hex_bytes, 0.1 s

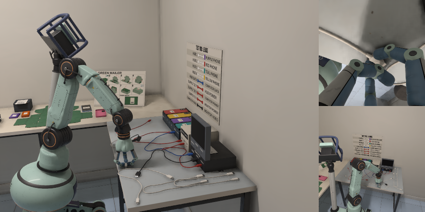R -183 710 1294, 0 100 1, 22 1 -98, 20, tips 0 28 103, 13 4 133, -12 2 133. Base. Camera 710, -1 30 95, 100 2 0

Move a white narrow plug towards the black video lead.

800800800800800800D478008037DE90E87A86C6F884C859800800800
